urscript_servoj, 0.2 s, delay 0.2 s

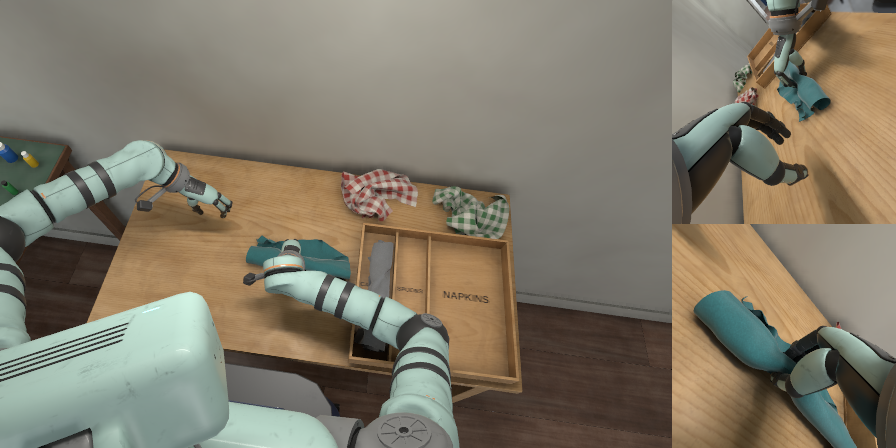R joints 44 21 -67 95 37 -95 107, 443 -10 16, 1 0 -100, 100 2 1, 1, tips 13 35 102, 17 49 104, 3 50 104. L joints 58 53 -65 78 127 -65 -46, 507 186 99, 0 0 -100, -8 100 0, 40, tips 12 -13 105, 17 -65 105, 3 -66 105. Torso joints 311. Base. Camera 52 -138 985, 47 3 -88, 14 -99 3
servoj([0.7687, 0.3668, -1.1747, 1.6532, 0.6414, -1.6604, 1.8591]) # right
rq_move(251) # right
set_thumb([0.013, 0.035, 0.102]) # right
set_index([0.017, 0.049, 0.104]) # right
set_middle([0.003, 0.050, 0.104]) # right
servoj([1.0170, 0.9227, -1.1269, 1.3684, 2.2107, -1.1375, -0.7943]) # left
rq_move(130) # left
set_thumb([0.012, -0.013, 0.105]) # left
set_index([0.017, -0.065, 0.105]) # left
set_middle([0.003, -0.066, 0.105]) # left
set_torso([0.311])
set_base([0.000, 0.000, 0.0000])

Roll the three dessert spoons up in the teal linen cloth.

servoj([0.7728, 0.3715, -1.1457, 1.6939, 0.6775, -1.7164, 1.8602]) # right
rq_move(255) # right
set_thumb([0.014, 0.045, 0.098]) # right
set_index([0.017, 0.041, 0.101]) # right
set_middle([0.003, 0.046, 0.103]) # right
set_thumb([0.013, -0.013, 0.105]) # left
set_middle([0.004, -0.066, 0.105]) # left
